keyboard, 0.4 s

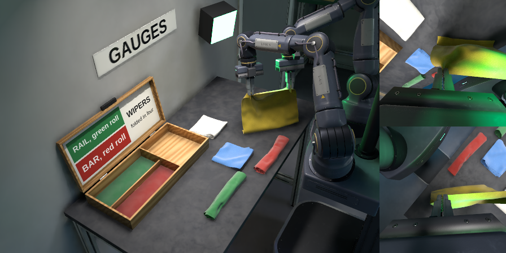R 385 850 1339, 5 95 -31, -98 -1 -19, 2. L 208 851 1307, 6 95 -31, 98 0 19, 2. Base. Camera 1068, -4 62 79, 100 7 0

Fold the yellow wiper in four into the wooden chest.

R> a7 f27 w35 i1 x1 L> a7 f27 w34 i1 x2
